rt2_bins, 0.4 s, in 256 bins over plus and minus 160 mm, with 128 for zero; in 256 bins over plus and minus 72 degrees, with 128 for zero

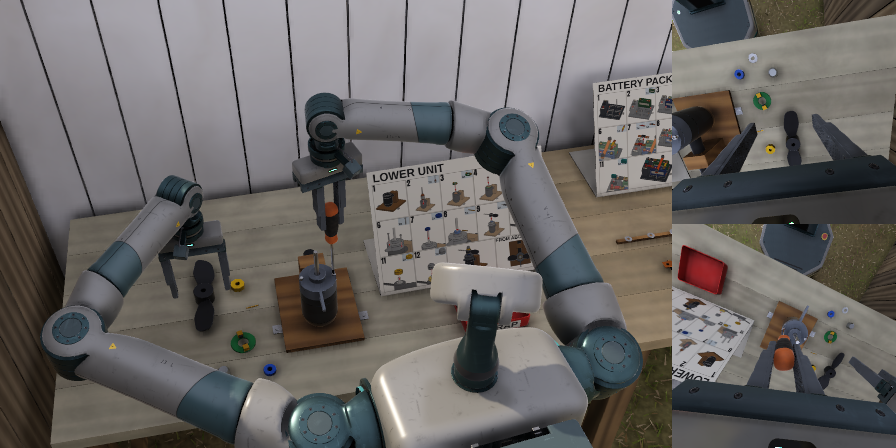R 565 91 1167, 0 0 -100, -18 98 0, 29. L 590 374 1028, 0 0 -100, 9 100 0, 99. Camera -557 356 2287, 69 -17 -70, -27 -96 -3

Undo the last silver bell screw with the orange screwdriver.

0 128 127 135 128 128 78 255 128 128 128 128 128 128 59
